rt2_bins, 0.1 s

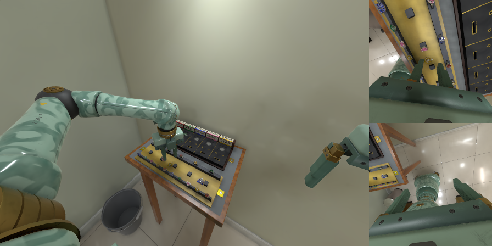R 417 -145 214, 0 0 -100, 0 -100 0, 110. L 441 292 33, 1 0 -100, 83 -55 0, 34. Base. Head 32 34. Camera 172 48 435, 70 45 -55, 54 -84 0

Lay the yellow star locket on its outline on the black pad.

0 128 128 128 128 128 128 0 128 128 126 128 128 128 175 128 128 128 128 128
